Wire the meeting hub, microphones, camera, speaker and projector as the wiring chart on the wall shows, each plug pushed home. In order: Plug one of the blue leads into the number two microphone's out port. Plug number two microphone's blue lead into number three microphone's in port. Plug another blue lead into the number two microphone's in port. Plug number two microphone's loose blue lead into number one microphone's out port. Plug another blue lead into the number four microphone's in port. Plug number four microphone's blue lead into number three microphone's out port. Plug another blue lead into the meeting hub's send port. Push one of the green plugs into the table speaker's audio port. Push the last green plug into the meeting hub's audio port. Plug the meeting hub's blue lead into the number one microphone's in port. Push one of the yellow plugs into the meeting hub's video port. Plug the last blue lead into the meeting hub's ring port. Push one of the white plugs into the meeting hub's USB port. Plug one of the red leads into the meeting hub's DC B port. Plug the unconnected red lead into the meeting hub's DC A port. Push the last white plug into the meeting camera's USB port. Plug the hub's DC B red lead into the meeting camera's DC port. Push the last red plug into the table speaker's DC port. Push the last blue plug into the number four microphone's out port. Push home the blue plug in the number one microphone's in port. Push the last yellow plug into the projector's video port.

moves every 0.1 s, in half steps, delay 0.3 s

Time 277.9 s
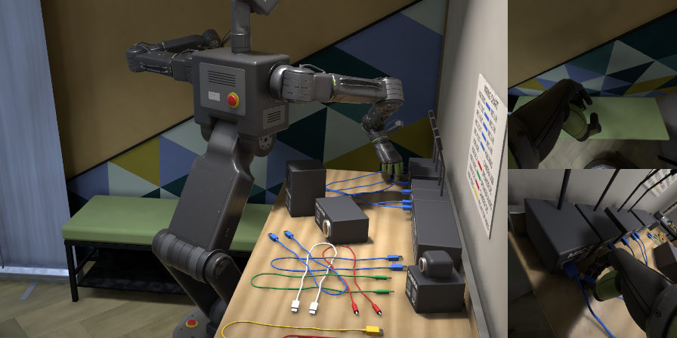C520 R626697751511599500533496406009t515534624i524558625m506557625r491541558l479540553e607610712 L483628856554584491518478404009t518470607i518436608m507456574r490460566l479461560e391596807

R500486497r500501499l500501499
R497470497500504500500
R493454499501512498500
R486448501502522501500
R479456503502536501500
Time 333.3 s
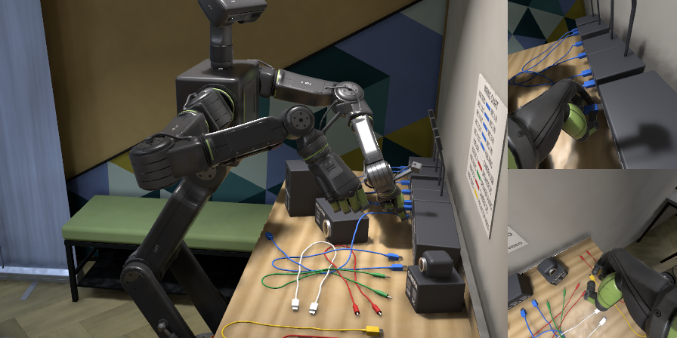C520 R555628537539583540542523412005t518532606i518562607m507543574r490541566l479539559e452599522 L614693655541591490487495401003t516465606i518439610m506455563r490457556l478458551e572610695

L502500504
hold
hold
hold
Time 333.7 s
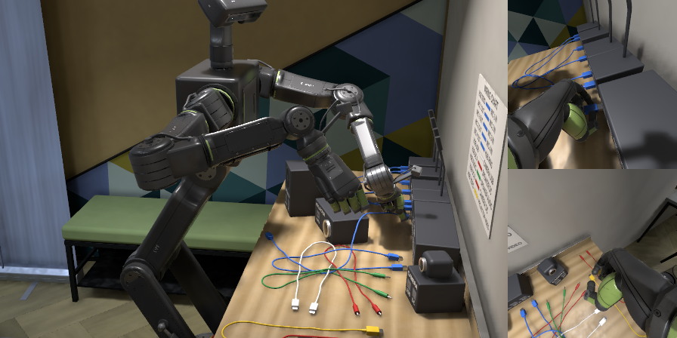C520 R555628537539583540542523412005t518532606i518562607m507543574r490541566l479539559e452599522 L614693656542591496487502401003t516465606i518439610m506455563r490457556l478458551e571611692

hold
hold
hold
L495498503
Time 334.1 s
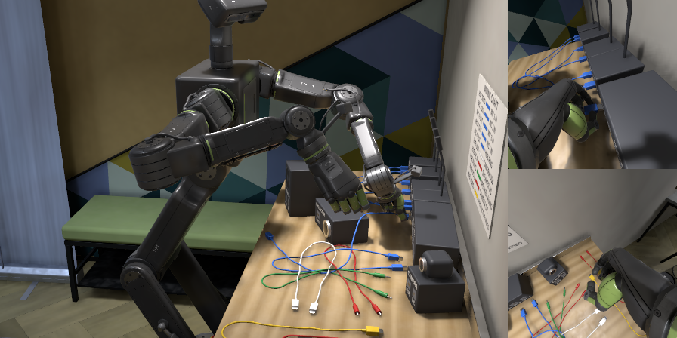C520 R555628537538583540542523412005t518532606i518562607m507543574r490541566l479539559e452599522 L614693656542591496487502401003t516465606i518439610m506455563r490457556l478458551e571611692

L488496505500504500500
L485496505t506473480
L485496505500504500500t505476484i507529479m500499499r500499499l500499499e501504514
Lt504480487i506525483m500499498r500499498l500499498
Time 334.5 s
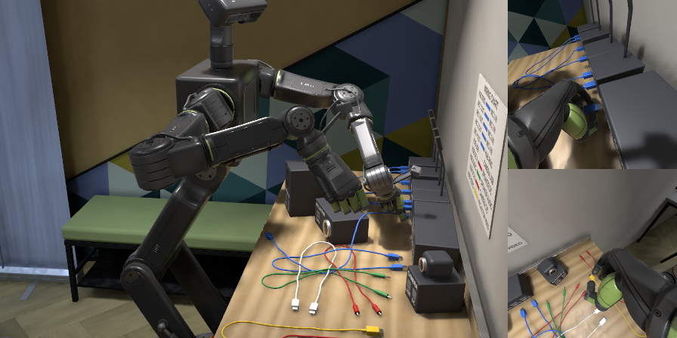C520 R555628537538583540542523412005t518532606i518562607m507543574r490541566l479539559e452599522 L614693656542591496487502401003t516465606i518439610m506455563r490457556l478458551e571611692

L495498503t503484490i505522486
Lt502485491i504520488
Lm500501501r499500501l501501501
hold
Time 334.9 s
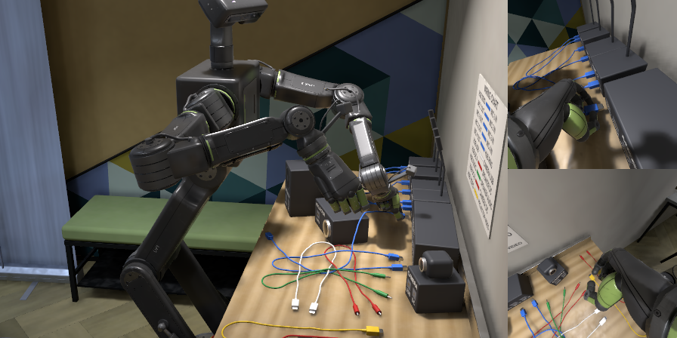C520 R555628537539583540542523412005t518532606i518562607m507543574r490541566l479539559e452600522 L612693656542591495484502401004t517466607i518440610m506454561r490456554l478457549e572611695

hold
L504498501
L508496499
L510496498
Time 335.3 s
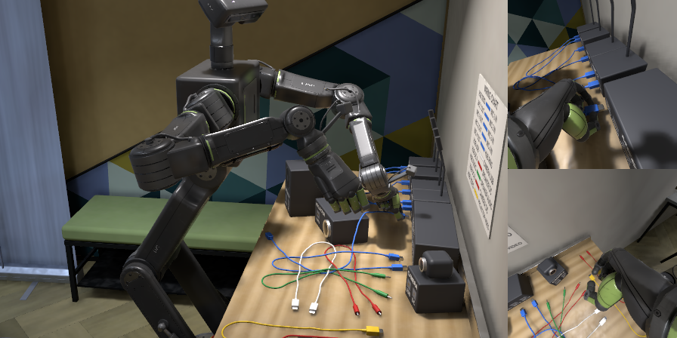C520 R555628537539583540542523412005t518532606i518562607m507543574r490541566l479539559e452600522 L612693656542591495484502401004t517467607i519441610m506455562r489456555l478458550e571611694

L508498499
L507498501
L504498501
L504496501
